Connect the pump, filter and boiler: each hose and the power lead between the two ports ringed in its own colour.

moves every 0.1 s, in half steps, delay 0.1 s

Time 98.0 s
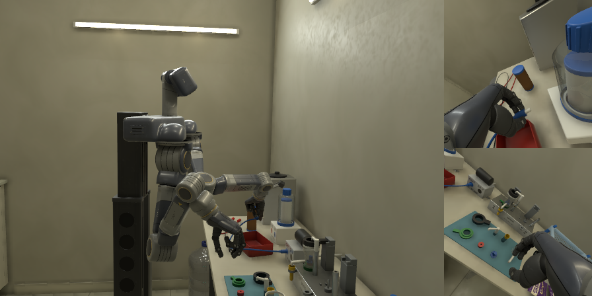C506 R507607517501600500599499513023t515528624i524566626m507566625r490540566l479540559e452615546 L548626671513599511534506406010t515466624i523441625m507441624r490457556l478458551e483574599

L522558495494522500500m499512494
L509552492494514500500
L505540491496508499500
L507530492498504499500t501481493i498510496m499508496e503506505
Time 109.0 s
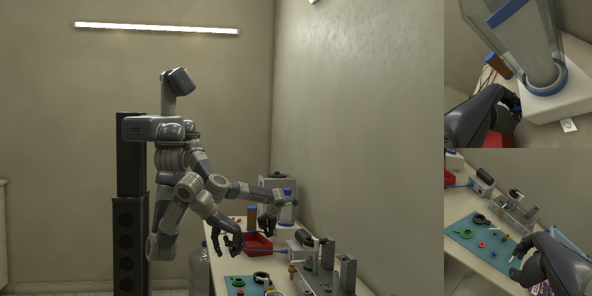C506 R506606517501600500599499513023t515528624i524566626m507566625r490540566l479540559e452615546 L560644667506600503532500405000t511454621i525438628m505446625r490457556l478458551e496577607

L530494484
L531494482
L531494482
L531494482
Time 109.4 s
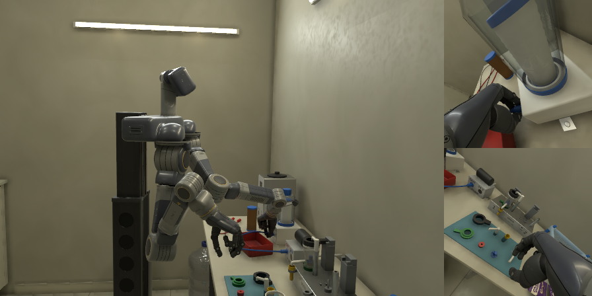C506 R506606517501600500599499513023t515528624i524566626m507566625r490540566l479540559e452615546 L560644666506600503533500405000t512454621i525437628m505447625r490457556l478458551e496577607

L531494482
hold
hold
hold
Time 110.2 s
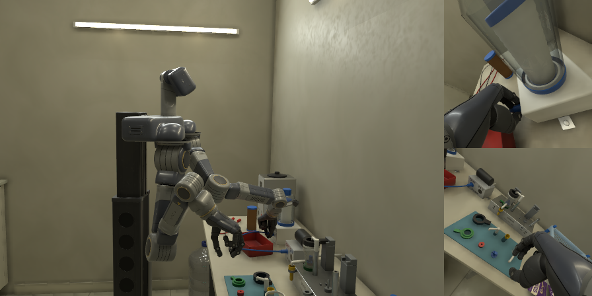C506 R506606517501600500599499513023t515528624i524566626m507566625r490540566l479540559e452615546 L561645666506600502533500406000t512453620i525437628m505448625r490457556l478458551e497577607

L538490490
hold
hold
L539488491
L538486493
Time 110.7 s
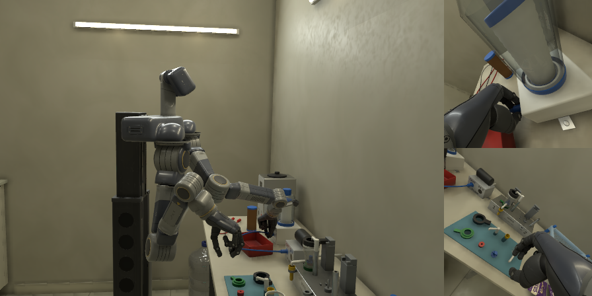C506 R506606517501600500599499513023t515528624i524566626m507566625r490540566l479540559e452615546 L561645666506600502533500406000t512453620i525437628m505448625r490457556l478458551e497577607

L539486494
L538486496
hold
hold
hold
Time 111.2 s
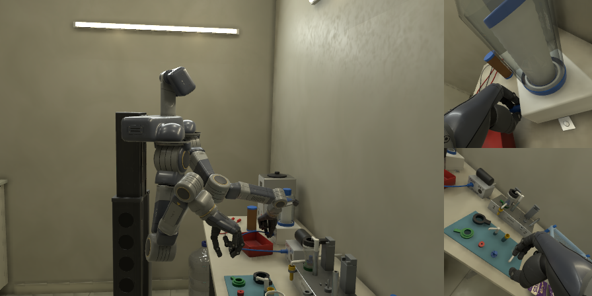C506 R506606517501600500599499513023t515528624i524566626m507566625r490540566l479540559e452615546 L561645666506600502533500406000t511453620i525438628m505448625r490457556l478458551e497577607

L539486497
L538486499
L537486500
L537486503
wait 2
L540488500
L543490500
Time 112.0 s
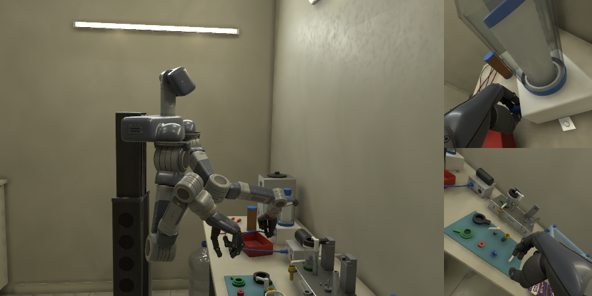C506 R506607517501600500599499513023t515528624i524566626m507566625r490540566l479540559e452615546 L561645666506600502533500406000t511453620i525438628m505448625r490457556l478458551e497577608

L544490498
L547492498
hold
hold
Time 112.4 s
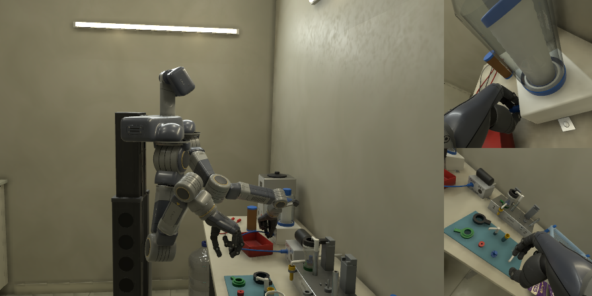C506 R506606517501600500599499513023t515528624i524566626m507566625r490540566l479540559e452615546 L561645667506600502533500406000t511453620i525439627m504448625r490457556l478458551e498578608

L543490500
L543488502
L541488504
L541486504
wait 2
L529488504
L516488503e491494489
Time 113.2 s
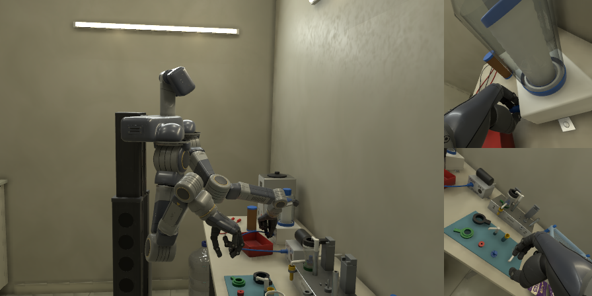C506 R506607517501600500599499513023t515528624i524566626m507566625r490540566l479540559e452615546 L561645667506600502533499406000t511453620i525439627m505448625r490457556l478458551e497578608

L507490501e488494490
L502490501e488496492
L502490501
hold
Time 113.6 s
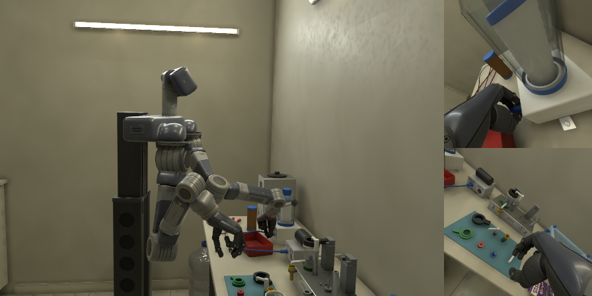C506 R507607517500600500599500513023t515528624i524566626m507566625r490540566l479540559e452615547 L560645667508600502531499405000t513454621i525439627m505449625r490457556l478458551e495577606

hold
L503492500t508467479i493528488m499519487r500500501l500500501
Lt505485492i495518493m500506494r500501504l501501503
L502494501t502509502i498500498m501491499r500502508l501502507
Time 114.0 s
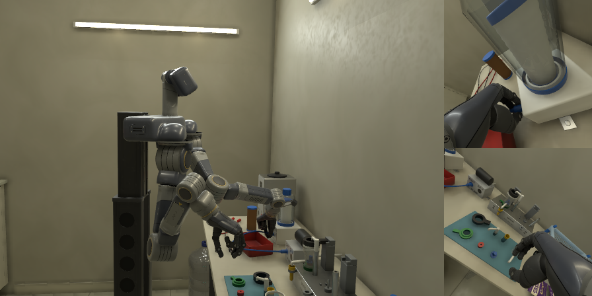C506 R507607517501600500599499513023t515528624i524566626m507566625r490540566l479540559e452615547 L560645667508600502530499405000t513454621i526439627m505449625r490457556l478458551e494578606

L502496501t502518504i500494499m501485501r500501506l500502505
L499496502t502521504i499495498m501485501r500501503l500501503
Li499495498m501488501r500500502l500500502
L496496505t500505500i499498499r500500502
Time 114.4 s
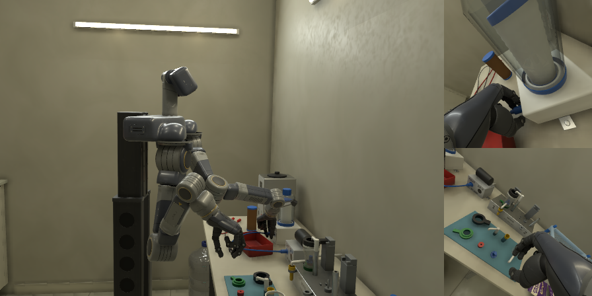C506 R507607517501600500599499513023t515528624i524566626m507566625r490540566l479540559e452615547 L560645667508600502529500404022t515471624i524434626m506435625r490459563l478461557e494578606

L495492509i499500500m500499500r500500502
L495492512t499498500i500501501m500502500r500500502l500500501
L494492510r500501501
Lm500502500r500501501l500500501
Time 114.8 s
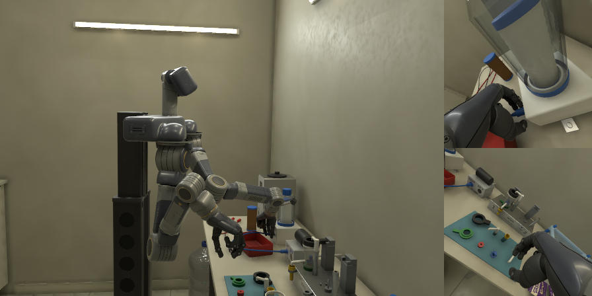C506 R507607517501600500599499513023t515528624i524566626m507566625r490540566l479540559e452615547 L560643668508600502529500404026t515473624i523433625m507432625r490459565l478460558e494578606

L497498503
hold
hold
L497498503t500495500i500505500m500505500
L496496505
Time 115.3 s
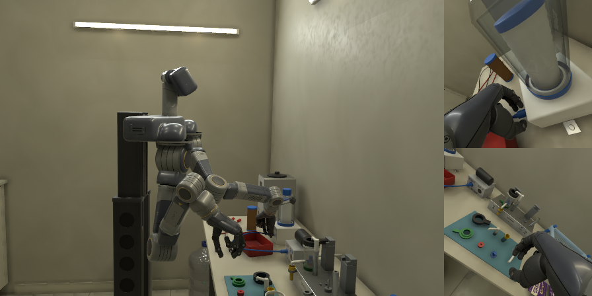C506 R507607517501600500599499513023t515528624i524566626m507566625r490540566l479540559e452615547 L559643669508600502529500404022t515472625i524435626m507435625r490460566l478460559e494577606

Lt500495500i500506500m500505500
L499498502t500500499i500506500m500505500
Li500506500m500505500
Li500506500m500505500
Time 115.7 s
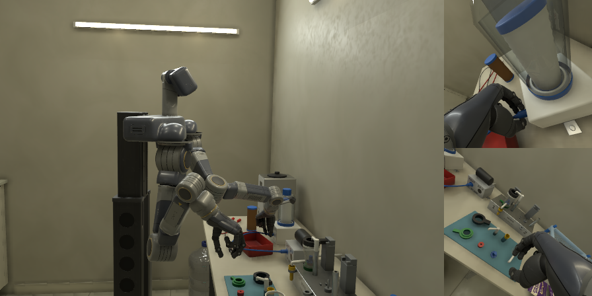C506 R507607517501600500599499513023t515528624i524566626m507566625r490540566l479540559e452615547 L559643669508600502529500404013t515470624i524442626m507441625r490460566l478460559e494577606

Li500501499m500505500
L502500501t500500501i500500499m500505500
L507500501t501491498i499507498m499504498
L511498499t503473490i497516494m499511493r500500498l501500498
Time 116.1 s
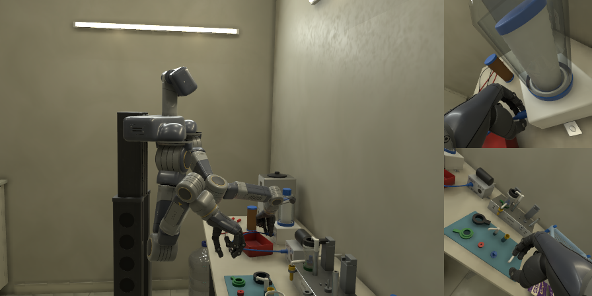C506 R507607517501600500599499513023t515528624i524566626m507566625r490540566l479540559e452615547 L559643669508600502529500404012t514471624i524443625m507445626r490460566l478460559e494577606

L515498497501500498500t506458478i495523489m498519487r500500497
L518498497t508453472i493526486m498523485l501500497
L522498495t509455473r500500497
L525498495r500500497l501500498
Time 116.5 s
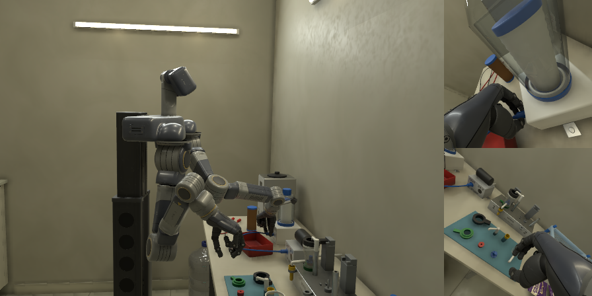C506 R506607517501600500599499514023t515528624i524566626m507566625r490540566l479540559e452615547 L560643669507600503531501405007t512467623i525445625m506444625r490460563l479460557e496578607

L528498492t509456473l500500498
L529498491r500500497l500500498
L530496489
L529496488i493526486r500499497l500499498
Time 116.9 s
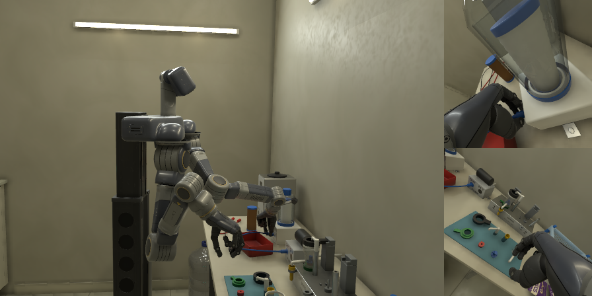C506 R506606517501600500599499514023t515528624i524566626m507566625r490540566l479540559e452615547 L560643669506600503531501405007t512466623i525444626m506443625r490460560l479460554e496578607

hold
hold
L529498488r499499498l500499498
L530500486
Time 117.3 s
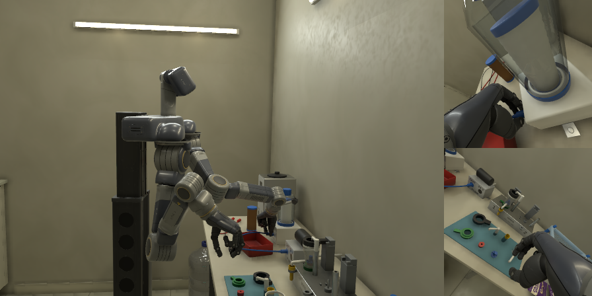C506 R506606517501600500599499514023t515528624i524566626m507566625r490540566l479540559e452615547 L560643669506600504532502405007t512465622i524443626m505443625r490459558l479459552e496578607

L532502488
L532504488t510458475r500498499
hold
hold
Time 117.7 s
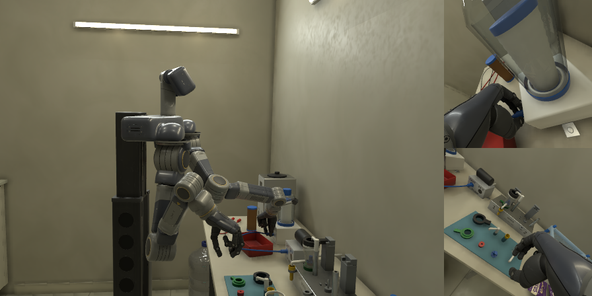C506 R506606517501600500599499513023t515528624i524566626m507566625r490540566l479540559e452615547 L560643669506600504532502405007t512464622i524443626m505442626r490457556l478459551e497578608

L530504486
L530504484
L528506482
L528506482
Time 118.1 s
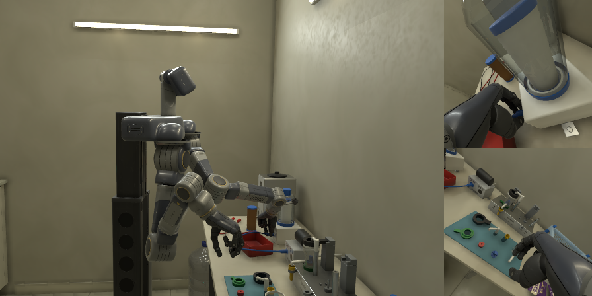C506 R506606517501600500599499513023t515528624i524566626m507566625r490540566l479540559e452615547 L560643668506600504532502405007t512464622i524442626m505441626r490457556l478459551e496578608

hold
hold
L528504482
L530504481
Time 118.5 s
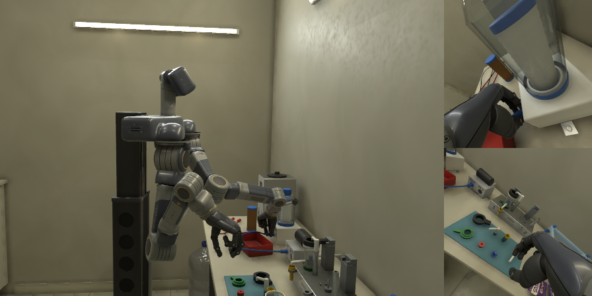C506 R506606517501600500599499513023t515528624i524566626m507566625r490540566l479540559e452615547 L560643668506600504532502405007t513463622i524441626m505441626r490457556l478459551e496578607

L531504479
L531504479
L531504479
hold
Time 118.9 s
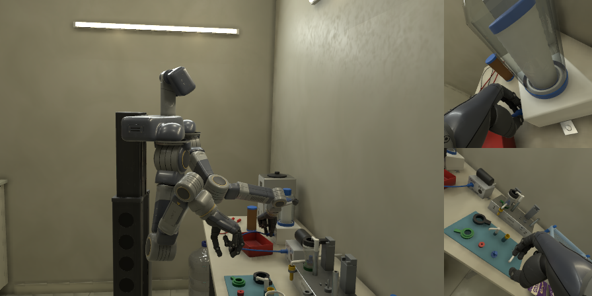C506 R506606517501600500599499514023t515528624i524566626m507566625r490540566l479540559e452615547 L561643668506600504532502405007t513462622i524440627m505440627r490457556l478459551e496578608

hold
L533502481e510488498
L536502483
L537500484
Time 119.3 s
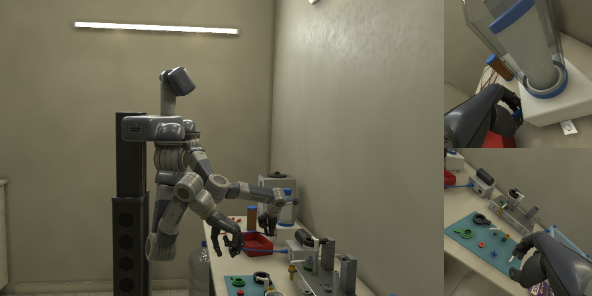C506 R506606517501600500599499513023t515528624i524566626m507566625r490540566l479540559e452615547 L561643668506600504533502405007t513461622i524440627m505440627r490457556l478459551e497577607

L539498486
hold
hold
L537498487
L536498489
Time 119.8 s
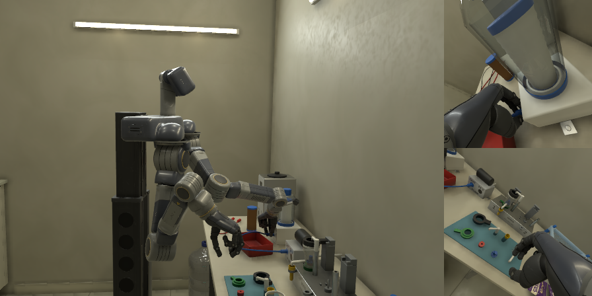C506 R506606517501600500599499513023t515528624i524566626m507566625r490540566l479540559e452615547 L561643668505600504533502406007t512461622i524440627m505439627r490457556l478459551e498577608

L538496490
L536496492
hold
hold
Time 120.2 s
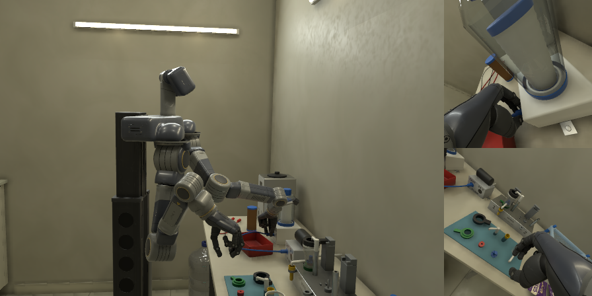C506 R506606517501600500599499513023t515528624i524566626m507566625r490540566l479540559e452615547 L561643668505600503532501405007t512462622i524440627m505439627r490457556l478459551e498577608

L536496492
L535496493
L535496496
hold
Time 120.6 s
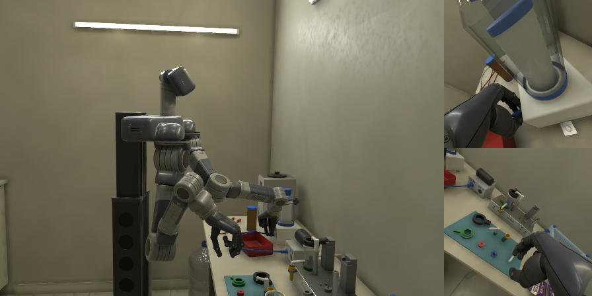C506 R506606517501600500599499513023t515528624i524566626m507566625r490540566l479540559e452615547 L561643668505600503532501405007t512462622i524440627m505439627r490457556l478459551e498577608

L535496496
hold
hold
L534498497
L534498500
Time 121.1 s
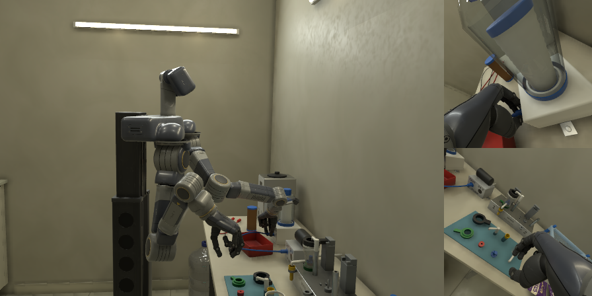C506 R506606517501600500599499513023t515528624i524566626m507566625r490540566l479540559e452615547 L561643668505600503532501405007t511462622i524440627m505439627r490457556l478459551e498577608

L534498500
L534498500
hold
L533498499
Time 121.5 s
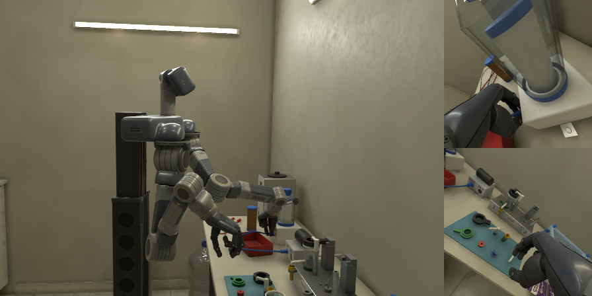C506 R506607517501600500599499513023t515528624i524566626m507566625r490540566l479540559e452615547 L561643669505600503532501405007t510462622i524442626m505440627r490457556l478459551e498577608

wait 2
L533498502
hold
L533496505
hold
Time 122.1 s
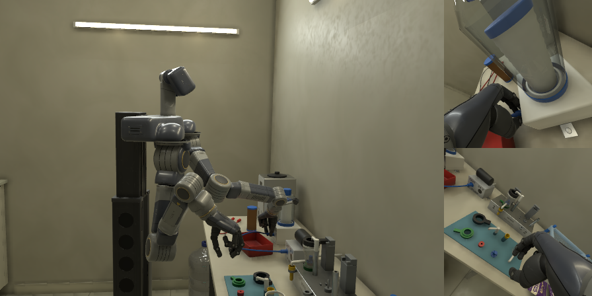C506 R506607517501600500599499513023t515528624i524566626m507566625r490540566l479540559e452615547 L561643669505600503532501405007t510463622i524442626m505440627r490457556l478459551e498577608

L533496505
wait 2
L536498502
L538500499
L539502497
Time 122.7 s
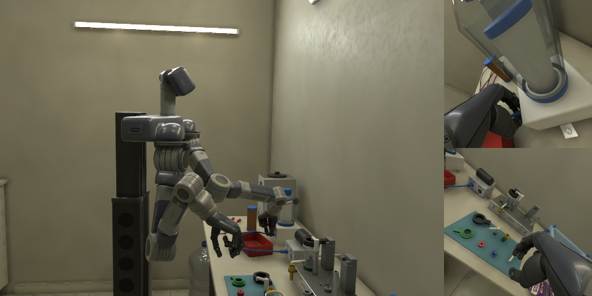C506 R506606517501600500599499513023t515528624i524566626m507566625r490540566l479540559e452615547 L561643669505600503532501405007t509463622i524443626m505440627r490457556l478459551e499577608

L542502494
hold
hold
L541502493
